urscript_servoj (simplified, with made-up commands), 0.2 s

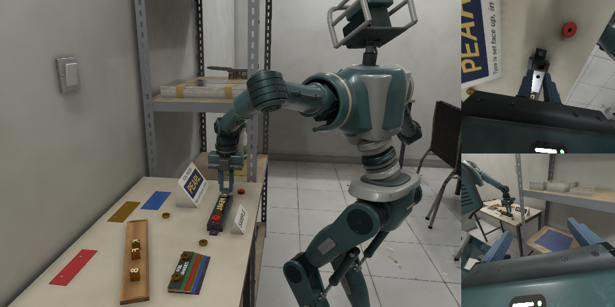R joints -8 43 42 116 -48 87 -65, 331 -311 286, 30 95 -7, 93 -28 26, 110. L joints 40 109 -67 129 -94 61 -27, 253 440 57, 1 0 -100, -78 -63 -1, 21. Torso joints 365. Base. Camera -564 1155 534, 71 -64 -31, -67 -74 -1
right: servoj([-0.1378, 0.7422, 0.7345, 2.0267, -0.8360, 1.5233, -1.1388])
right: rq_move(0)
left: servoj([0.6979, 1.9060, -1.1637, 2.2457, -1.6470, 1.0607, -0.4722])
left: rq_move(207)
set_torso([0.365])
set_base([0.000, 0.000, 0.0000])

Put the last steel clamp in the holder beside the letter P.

left: servoj([0.6907, 1.8898, -1.1611, 2.2351, -1.6504, 1.0727, -0.4733])
left: rq_move(233)
